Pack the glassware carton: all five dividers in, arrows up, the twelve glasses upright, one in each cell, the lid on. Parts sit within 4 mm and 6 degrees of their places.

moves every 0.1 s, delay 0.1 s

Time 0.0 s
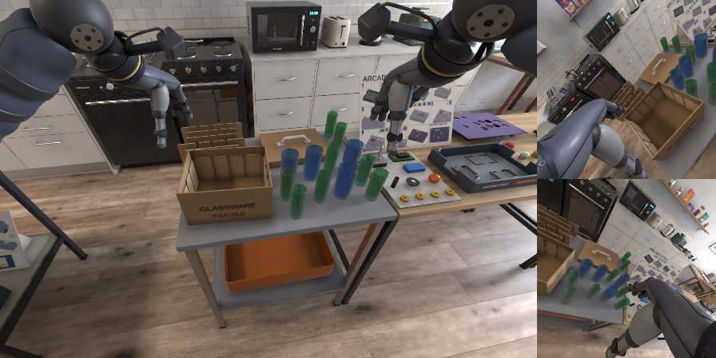C543 R552552339500600500514500599096t515488623i521606624m504606625r487607622l472604602e615534279 L452558353500600500486500401096t515512623i521394624m504394625r487393622l472396602e386550297 E508542

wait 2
Li501500500r500511501l500502501
Li502500500m501500500r500542494l502524507
Li502500500m502500500r502563467l506554496
Lr503550448l507560468
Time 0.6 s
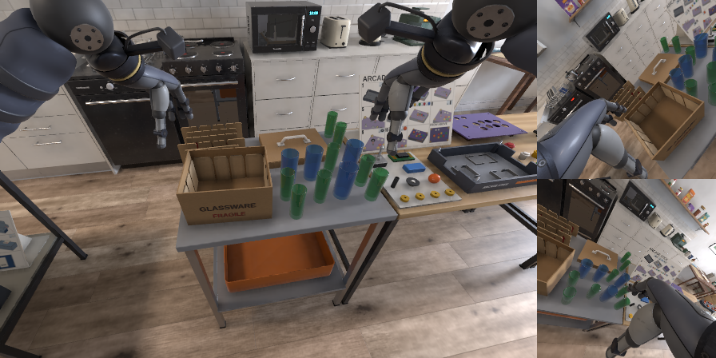C543 R552552339500600500514500599096t515488623i521606624m504606625r487607622l472604602e615534279 L452558353500600500486500401096t515512623i522395624m505394625r487424620l473412608e386550297 E508542

Ll505537455
Ll501510466
Ll500500486
Lt500499500i501502501m500501500r500499495l500499494
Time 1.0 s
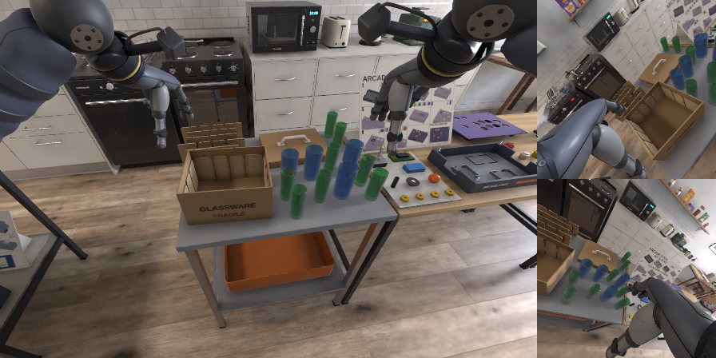C543 R552552339500600500514500599096t515488623i521606624m504606625r487607622l472604602e615534279 L452558353500600500486500401096t515512623i523394624m506394625r490461571l479462564e386550297 E508542

R504500495 Lt500491501i500512501m500509500
R509500488 Lt500489501i500514501m500512500
R516500479 Lt500486501i500511500m500512500
R522499472 Lt500488500i500510500m500512500
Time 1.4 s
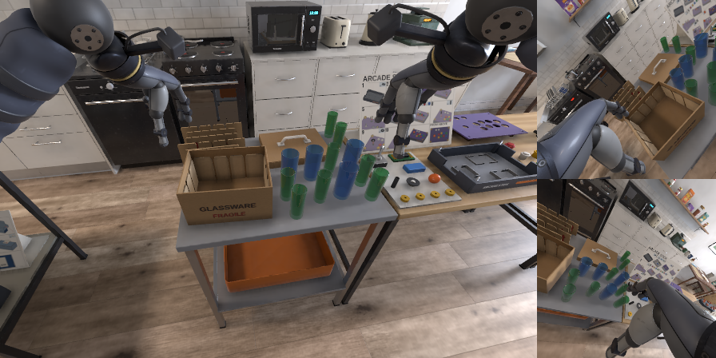C543 R556552334500600500514500599096t515488623i521606624m504606625r487607622l472604602e619535275 L452558353500600500486500401078t515500624i523409626m506406625r490460566l479461560e386550297 E508542

R524499470 Lt500487500i500511500m500512500
R522500471 Lt500487500i500511500m500512500
R518500476 Lt500488500i500511500m500512500
R514500482 Lt500490500i500512500m500512500
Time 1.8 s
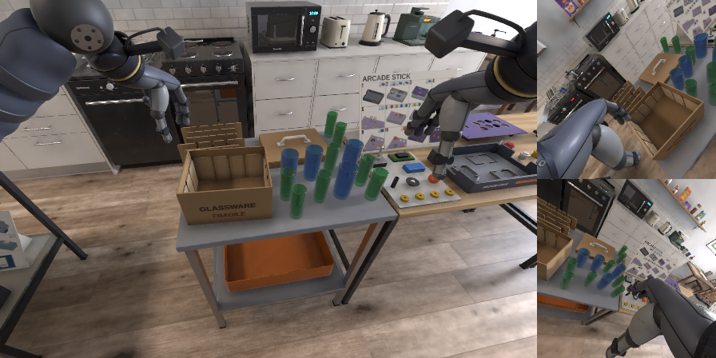C543 R564552323500600501514499599096t515488623i521606624m504606625r487607622l472604602e626537266 L452558353500600500486500401052t515486624i523421626m506419625r490460566l479461560e386550297 E508542

R509499488 Lt500491500i500513500m500512500
R505499494 Lt500491500i500506500m500511500
R502500498 Lt500492500i500505500m500505500
Lt500497500m500503500
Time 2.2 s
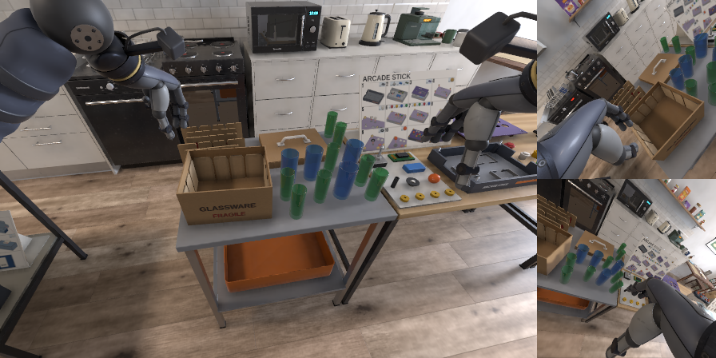C543 R568552318500600500514500599096t515488623i521606624m504606625r487607622l472604602e629538260 L452558353500600500486500401025t515474625i523433626m506434625r490460566l479461560e386550297 E508542

hold
Lt500494498i500505498m500505498r500500499l500500499
Lt500498500i500500499m501501500r499500500
R500498500 L500498500i500499500
R500492500e500492499 L500492500m500498501e500493500
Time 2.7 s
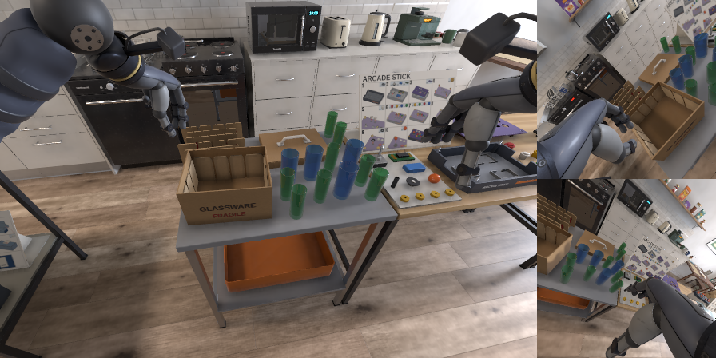C543 R568552318500600500514500599096t515488623i521606624m504606625r487607622l472604602e629538260 L452558353500600500486500401017t515469624i523438624m506437624r490460566l478461559e386550297 E508542

R500485500e500485499 L500485500l501500501e500486500
R500479499e500481501 L500479499r501500500e501481501
R500476499e499478501 L500476499e501478501
R500478500e500478500 L500478500e500479500
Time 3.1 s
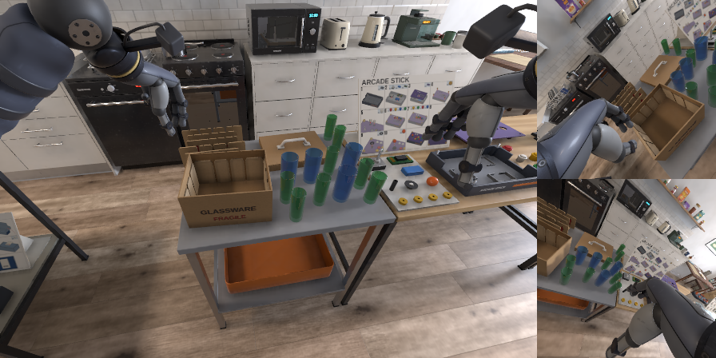C543 R568550318500600500514500599096t515488623i521606624m504606625r487607622l472604602e629538260 L452557353500600500486500401020t515471625i524435625m506436625r490460566l479461560e386550297 E508542

R500479500e500479500 L500479500e500479500
R500479500e500479500 L500479500e500479500
R500480500e500479500 L500479500e500479500
R500479500e500479500 L500479500e500479500
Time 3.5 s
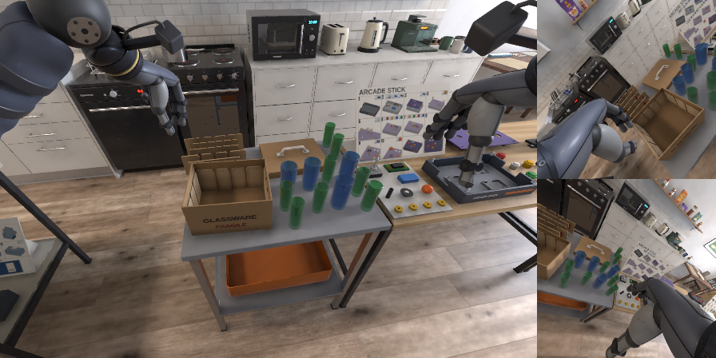C543 R568550318500600500514500599096t515488623i521606624m504606625r487607622l472604602e629537260 L452556353500600500486500401020t515471625i524435625m506436625r490460566l479461560e386549297 E508542

R500478500e500479500 L500478499e500479500
R500480500e500480500 L500480499e500480500
R500481500e500480500 L500480500e500480500
R500480500e500479500 L500480500e500479500
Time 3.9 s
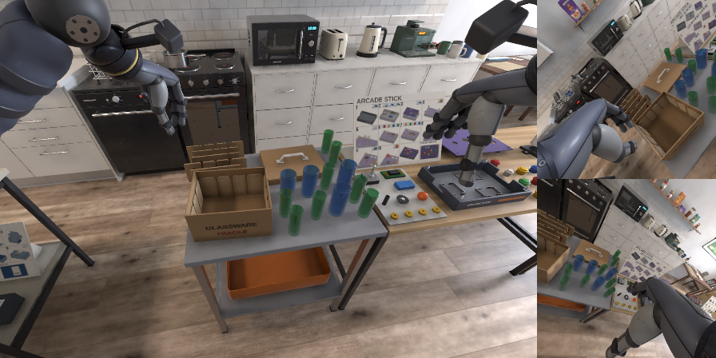C543 R568550318500600500514500599096t515488623i521606624m504606625r487607622l472604602e629537260 L452556352500600500486500401020t515471625i524435625m506436625r490460566l479461560e386550297 E508542

R500481500e501480499 L500482500e499479499
R500487499e501484498 L500488500e498483498
L500494500
R500499500
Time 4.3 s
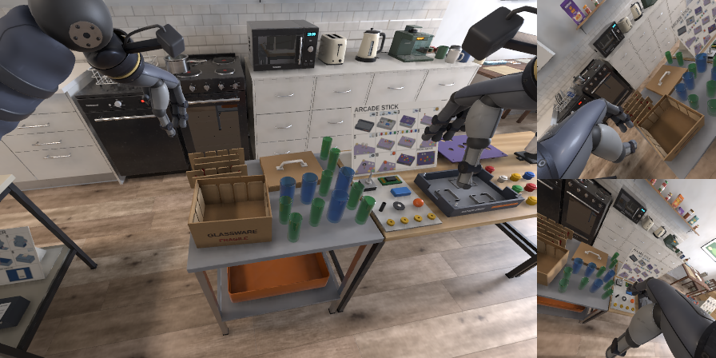C543 R568551318500600500514500599096t515488623i521606624m504606625r487607622l472604602e629538260 L452558353500600500486500401020t515471625i524435625m506436625r490460566l479461560e386550297 E508542

hold
hold
hold
hold
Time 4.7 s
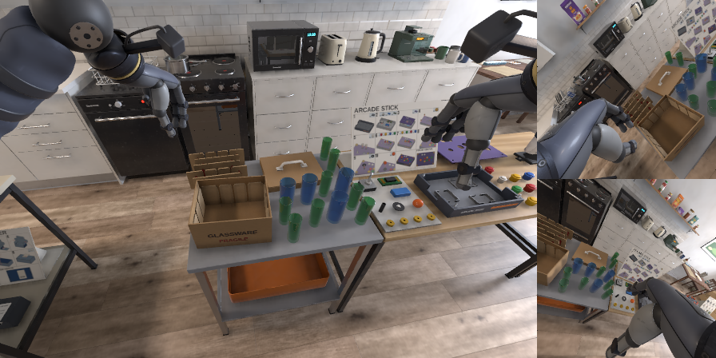C543 R568551318500600500514500599096t515488623i521606624m504606625r487607622l472604602e629538259 L452558353500600500486500401020t515471625i524435625m506436625r490460566l479461560e386550297 E508542

B500500494
L500500500 B500500483
B500500471
L502500500 B500500460
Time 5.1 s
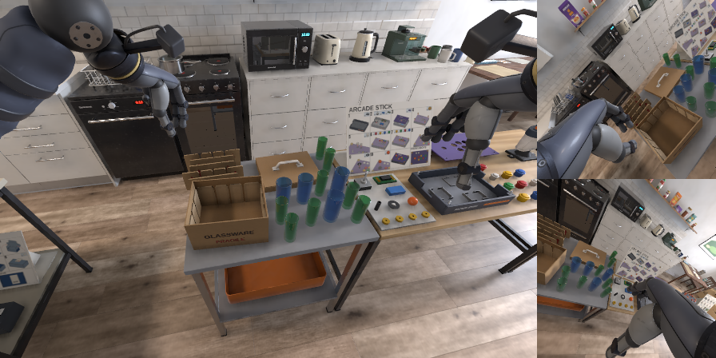C543 R568551318500600500514500599096t515488623i521606624m504606625r487607622l472604602e629538261 L452558353500600500486500401020t515471625i524436625m506436625r490460566l479461560e385550296 E508542

R503500499 L503499500 B500500450
B500500440
B500500433
L501500499 B500500428
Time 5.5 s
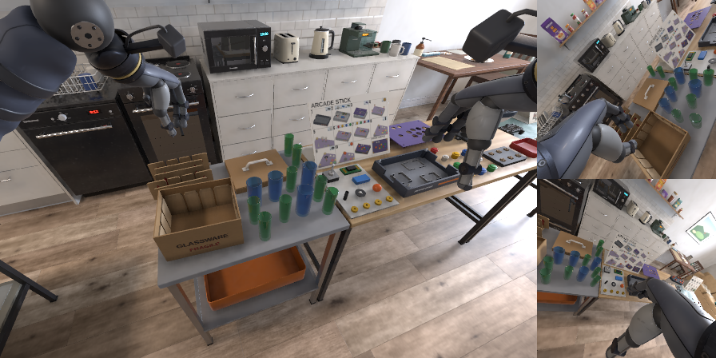C543 R568551318500600500514500599096t515488623i521606624m504606625r487607622l472604602e628538263 L452558353500600500486500401020t515471625i524436625m506436625r490460566l479461560e384550294 E508542

B500500425
B500500422
B500500422
B500500423
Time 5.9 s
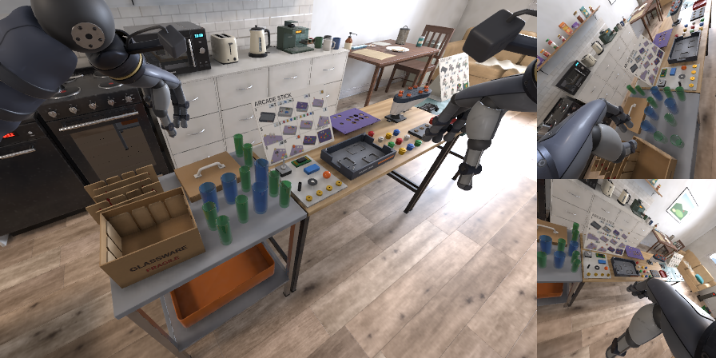C543 R568551318500600500514500599096t515488623i521606624m504606625r487607622l472604602e628538263 L452558353500600500486500401020t515471625i524436625m506436625r490460566l479461560e384550294 E508542

L500499500 B500500427
R500499499 B500500432
B500500440
L499500499 B500500448
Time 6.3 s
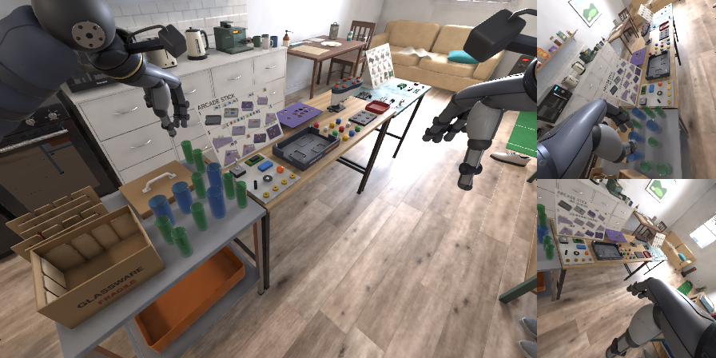C543 R568551318500600500514500599096t515488623i521606624m504606625r487607622l472604602e628538262 L452558353500600500486500401020t515471625i524436625m506436625r490460566l479461560e384550295 E508542

R498500500 B500500458
L498500500 B500500469
L498500500 B500500481
hold
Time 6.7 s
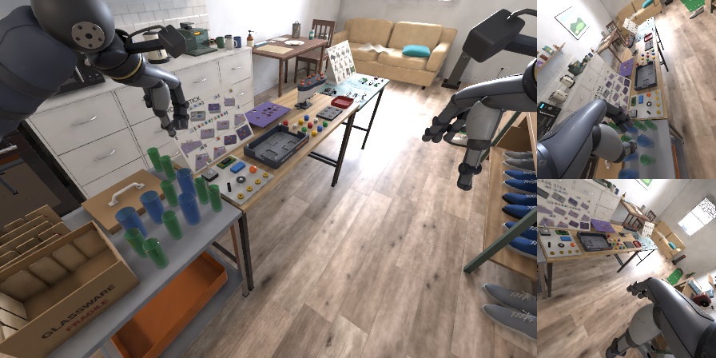C543 R568551318500600500514500599096t515488623i521606624m504606625r487607622l472604602e629538260 L452557353500600500486500401020t515471625i524436625m506436625r490460566l479461560e385550297 E508542

R498500501 L498500499 B505500499
B515500501
B526500500
B536500500
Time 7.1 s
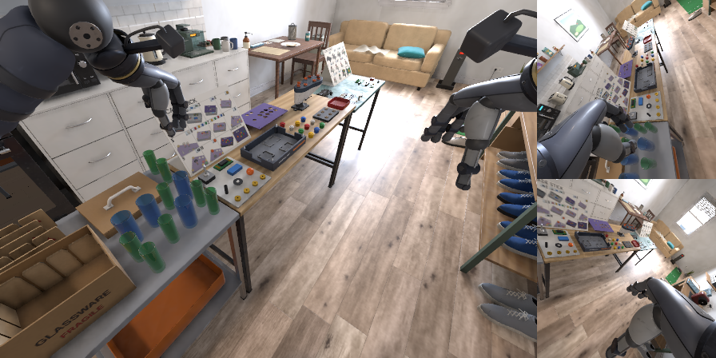C542 R568551319500600501514499599096t515488623i521606624m504606625r487607622l472604602e629538260 L452557353500600501486501401020t515471625i524436625m506436625r490460566l479461560e386550297 E508542

R502502505 B545500500
B552500500
B558500499
B563500499
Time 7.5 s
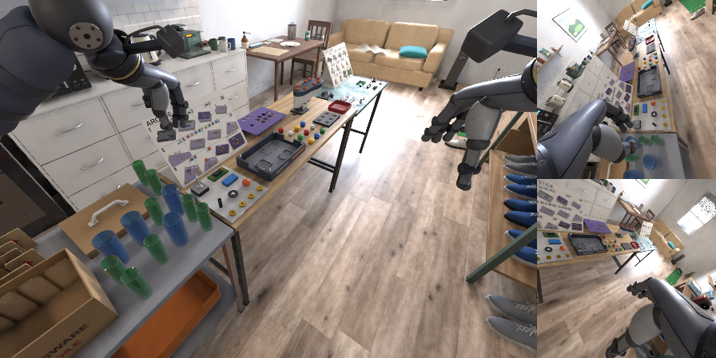C543 R568551318500600500514500599096t515488623i521606624m504606625r487607622l472604602e629538257 L452558353500600500486500401020t515471625i524436625m506436625r490460566l479461560e385550294 E508542

B567500499
B568500499
B567500499
B565500500
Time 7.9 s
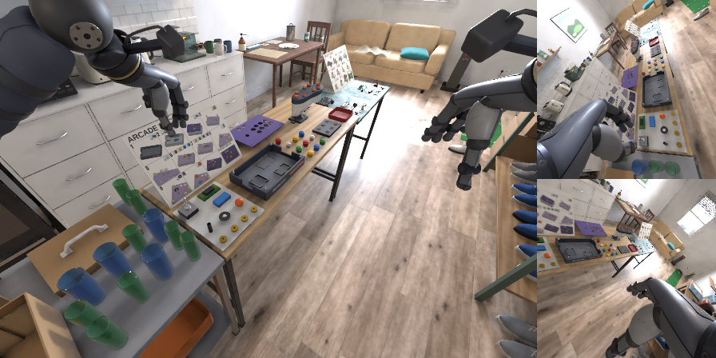C543 R568551318500600500514500599096t515488623i521606624m504606625r487607622l472604602e629538256 L452558352500600500486500401020t515471625i524436625m506436625r490460566l479461560e385550293 E508542

L499499498 B561500500
B555500500
B548500499
B539500499
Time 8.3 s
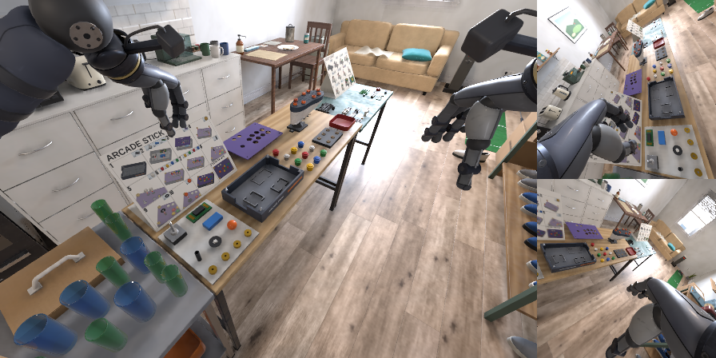C543 R568551318500600500514500599096t515488623i521606624m504606625r487607622l472604602e629538256 L452558352500600500486500401020t515471625i524436625m506436625r490460566l479461560e385550294 E508542

B530500500
B520500500
B509500500
B502500505
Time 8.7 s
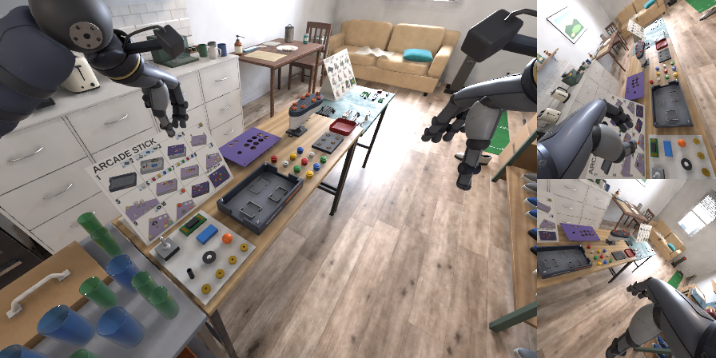C543 R568552318500600500514500599096t515488623i521606624m504606625r487607622l472604602e629538258 L452558352500600500486500401020t515471625i524436625m506436625r490460566l479461560e385550295 E508542

B499500516
B499500531
R498500502 B500500544
L497501502 B500500554
